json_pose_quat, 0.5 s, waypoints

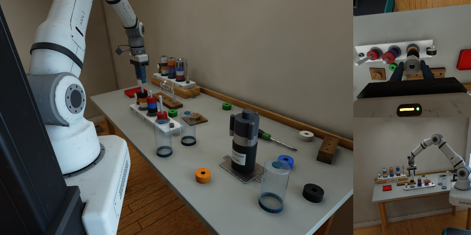R 629 -133 178, 0 0 -100, 86 50 0, 45. Base. Camera -412 -258 465, 90 -3 -44, -6 -100 -6
{"arm": {"position": [0.629, -0.133, 0.178], "rotation": [0.002, -0.499, -0.867, 0.000], "gripper": 0.045}, "base": [0.000, 0.000, 0.000]}

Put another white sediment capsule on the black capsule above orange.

{"arm": {"position": [0.631, -0.131, 0.175], "rotation": [0.002, -0.499, -0.867, -0.001], "gripper": 0.039}}
